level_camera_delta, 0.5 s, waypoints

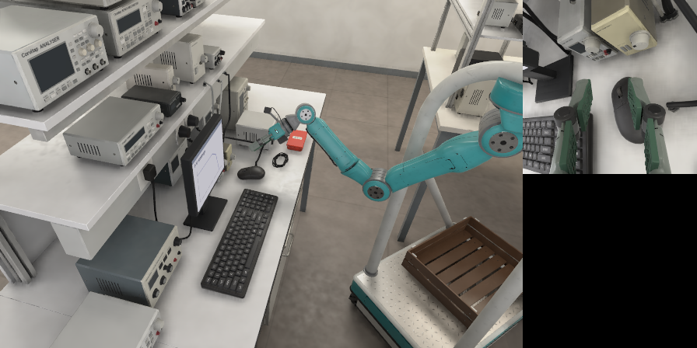R -7 820 1158, -81 55 -18, 21 57 80, 36. Camera 1842, 2 64 77, 100 -2 0

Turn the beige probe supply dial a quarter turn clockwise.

R511482489500499500500
